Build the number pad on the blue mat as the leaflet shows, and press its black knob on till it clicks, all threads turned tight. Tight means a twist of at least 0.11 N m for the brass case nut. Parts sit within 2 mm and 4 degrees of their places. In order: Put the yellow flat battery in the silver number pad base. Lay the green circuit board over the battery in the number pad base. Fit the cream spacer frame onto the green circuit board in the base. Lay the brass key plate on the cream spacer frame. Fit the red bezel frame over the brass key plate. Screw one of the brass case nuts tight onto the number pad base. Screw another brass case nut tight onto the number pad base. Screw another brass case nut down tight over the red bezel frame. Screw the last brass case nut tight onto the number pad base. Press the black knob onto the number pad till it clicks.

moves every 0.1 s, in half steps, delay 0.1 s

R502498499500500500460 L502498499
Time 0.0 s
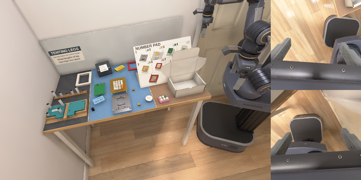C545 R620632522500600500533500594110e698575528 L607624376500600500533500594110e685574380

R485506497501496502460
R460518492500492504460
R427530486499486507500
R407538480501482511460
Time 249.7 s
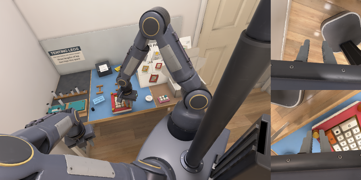C545 R473675386500600499407500537015e512549377 L429658317500600500591500541027e448548260

R501500499501624499500e476500449
R501500499500626500500
R501500499500624500500
R501500499500622500500e476506449
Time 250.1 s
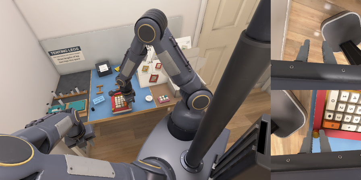C545 R473675386500600499471500596015e508549368 L429659317500600500591500541027e448548260

R501500499500624500500
R501500499500622500500
R501500499500624500500
R501500499500624500500
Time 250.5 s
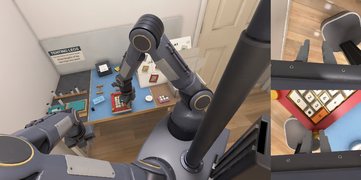C545 R473675386500600500554501584015e504550358 L429658317500600500591500541027e448548260

R501500499500626500500e473522440
R501500499500626500500
R501500499500626500500
R503500500500624500500
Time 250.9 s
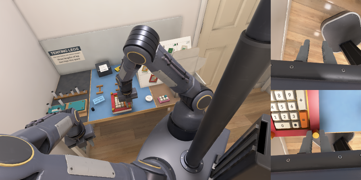C545 R473675386500600500599500512015e499554346 L429659317500600500591500541027e448549260

R503500500500616500500e474534447
R503500500500578500500
R503500500500532500500
hold
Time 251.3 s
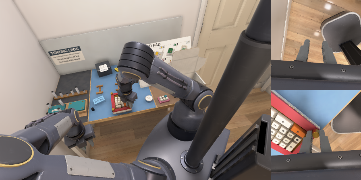C545 R473675386500600500581500441015e494560336 L429659317500600500591500541027e448548260

hold
R504500502500542500500
R504500502500580500500
R503500500500568500500
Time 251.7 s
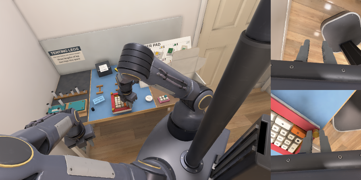C545 R473675386500600500574500433015e494560335 L429659317500600500591500541027e448548260

R503500500500528500500
R503500500500506500500
hold
R503500500500500500511
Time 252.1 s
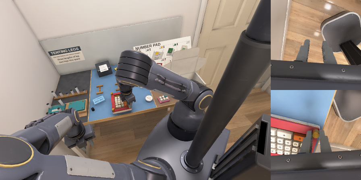C545 R473675386500600500550500414015e492563332 L429659317500600500591500541027e448548260

hold
hold
hold
hold
hold
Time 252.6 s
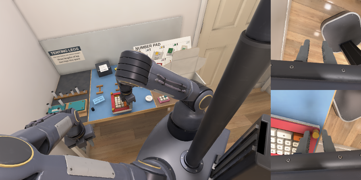C545 R473675386500600500550500414026e492563332 L429659317500600500591500541027e448548260

R500496500500500500506
R490474501500494500500
R472454502500484500500
R435460504501462501500e499502496
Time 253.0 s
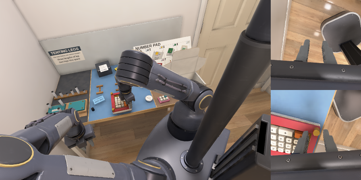C545 R471672386500600500553500415032e493562332 L429659317500600500591500541027e448548260

R401480506500444500500e476522512
R381496509500434500500
R374498510500430500500
R375498509500430503500
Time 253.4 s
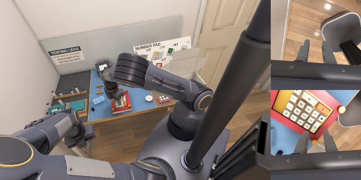C545 R451669387500600500582500442032e490565333 L429659317500600500591500541027e448548260

R380498507500432503500
R378500509499430501500e455558549
R380502510500432500500
R391508508500438500500
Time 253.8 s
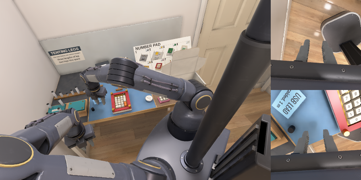C545 R425668389501600500599499487032e481574343 L429658317500600500591500541027e448548260

R409518507500448503500
R445534503500468503500
R476544501500486503500
R494532500
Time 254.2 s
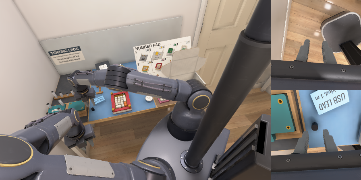C545 R409674390501600500598499518032e474588353 L429659317500600500591500541027e448548260

R501510501
hold
hold
hold
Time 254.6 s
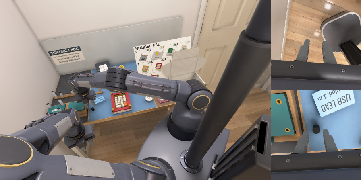C545 R409677390500600500598500519032e473591353 L429659317500600500591500541027e448548260

hold
R503514500
R506530500
R506536500
R503526500
R503512500
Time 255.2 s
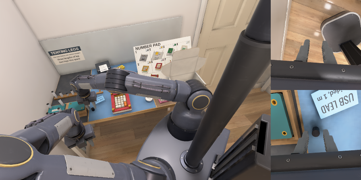C545 R409682390500600500598500519032e473593354 L429659317500600500591500541027e448548260

hold
hold
R501498501500500500477
hold
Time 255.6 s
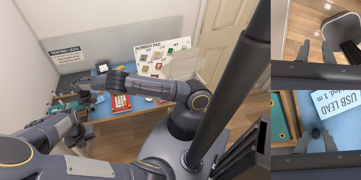C545 R409683390500600500598500519032e472594354 L429659317500600500591500541027e448548260

hold
R503498500
hold
hold
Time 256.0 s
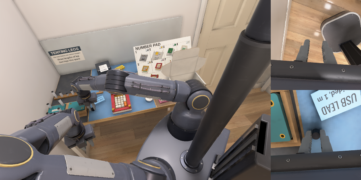C545 R409683390500600500598500519018e472594354 L429659317500600500591500541027e448548260

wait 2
R503470500
R504440502
R513414505e516454493
R529416511e521448491
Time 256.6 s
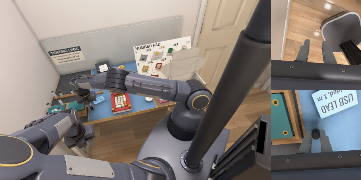C545 R409678390500600500598500519017e473591354 L429659317500600500591500541027e448548260

R562440527e528436492
R592474542e533434496
R611494552e535434505
R613500552e535444511
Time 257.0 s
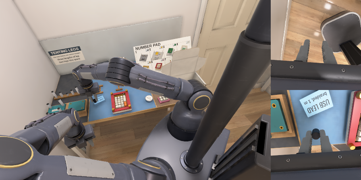C545 R420666395500600500598500519017e479578352 L429658317500600500591500541027e448548260

R613500552e535450519
R612500551e533456523
R609500550e533458529
R604500548e532464530
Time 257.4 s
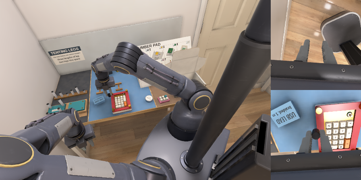C545 R442666406499600500598500519017e487566355 L429658317500600500591500541027e448549260

R587500539e526474527
R562500527e519484520
R534500515e508492511
Re503498506
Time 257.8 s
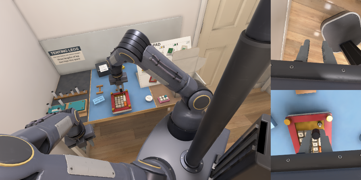C545 R460666414500600500598500519017e493560360 L429659317500600500591500541027e448549260

R503498500
hold
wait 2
R501514499
R501528499
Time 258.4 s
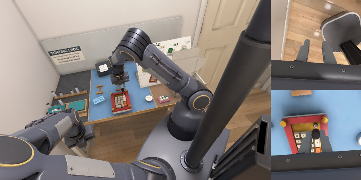C545 R461666414500600500598500519017e493560361 L429658317500600500591500541027e448548260

R503532500
R503524500
R503516500
R501512499
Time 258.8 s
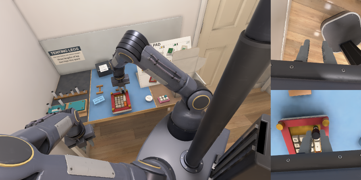C545 R461672414500600500598500519017e491562363 L429659317500600500591500541027e448548260

R501512499
R503512500
R503508500
hold
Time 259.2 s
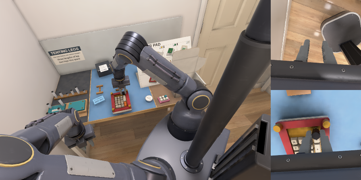C545 R461674414500600500598500519017e490563363 L429658317500600500591500541027e448548260

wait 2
R503504500
R503508500
R503512500
R503518500
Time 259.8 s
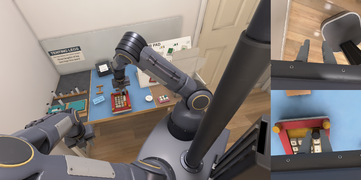C545 R461675414500600500598500519017e490564364 L429658317500600500591500541027e448548260

R503522500
R503524500
R503524500
hold
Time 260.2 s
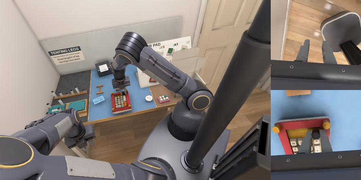C545 R461676414500600500598500519017e490564364 L429658316500600500591500541027e447549261

hold
R503516500
R503508500
R503502500
R503498500e496502496
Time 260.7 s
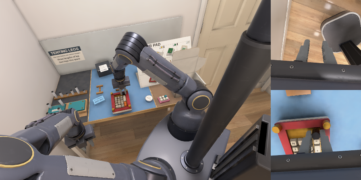C545 R461676414500600500598500519017e490564364 L429659317500600500591500541027e448549260

R503496500
R501494499
hold
hold
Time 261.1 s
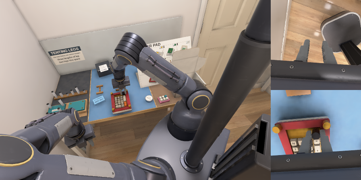C545 R461675415500600500598500519017e489564363 L429658317500600500591500541027e448548260

R501494499499500501510
hold
hold
hold
R507488502500498500500
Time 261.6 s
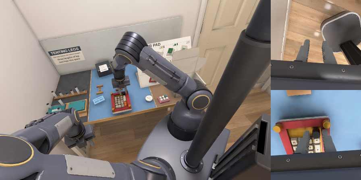C545 R461675414499600500598501519027e490563363 L429658317500600500591500541027e448548260

R513466507
R534452521500494500500
R559454538500488500500
R582464554500484500500
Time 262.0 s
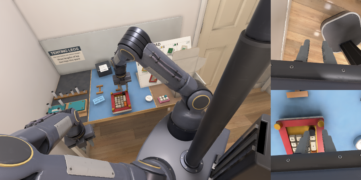C545 R465668417499600500598500522027e493560364 L429658317500600500591500541027e448548260

R592470561500482500500e547472543
R591472560500482500500e544478541
R589472559500482500500
R577478548500484500500
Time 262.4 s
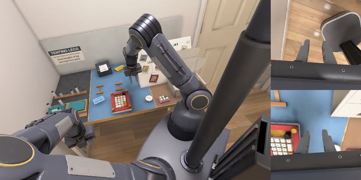C545 R483662429499600500594501534027e503553372 L429658317500600500591500541027e448549260

R561482538501486499500
R539488523
hold
hold
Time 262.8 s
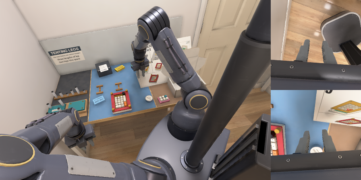C545 R494659436499600500591501541027e511550378 L429658317500600500591500541027e448549260

hold
hold
hold
hold
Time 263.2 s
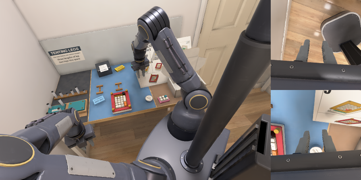C545 R494659436500600500591500541027e511550378 L429658317500600500591500541027e448549260

hold
hold
hold
hold
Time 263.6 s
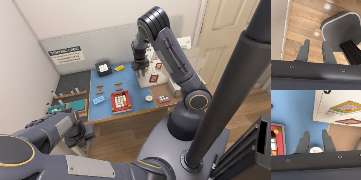C545 R494659436500600500591500541027e511550378 L429658317500600500591500541027e448549260

hold
hold
hold
hold
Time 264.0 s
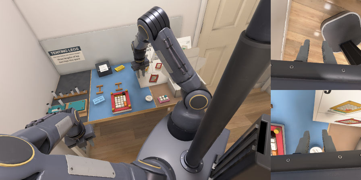C545 R494659436500600500591500541027e511550378 L429658317500600500591500541027e448549260

done
